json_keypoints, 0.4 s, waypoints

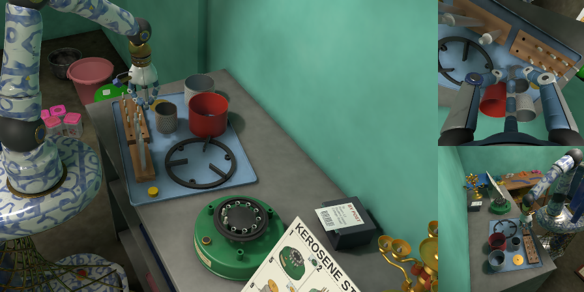R 394 208 171, 1 -1 -100, 5 100 -1, 16, tips 0 -16 146, 14 8 146, -14 8 146. Base. Camera 284 -960 1052, 22 70 -68, 96 -26 4
{"arm": {"points": [393.0, 209.1, 290.5, 393.0, 189.6, 170.8, 394.9, 225.8, 170.4], "thumb": [0.0, -16.0, 146.1], "index": [14.2, 8.2, 146.1], "middle": [-14.0, 7.9, 146.4]}, "base": [0.0, 0.0, 0.000]}

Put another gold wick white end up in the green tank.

{"arm": {"points": [378.6, 264.1, 245.2, 378.7, 245.8, 125.3, 379.1, 282.2, 125.2], "thumb": [0.0, -15.4, 146.2], "index": [13.7, 7.5, 146.2], "middle": [-14.0, 8.0, 146.4]}}
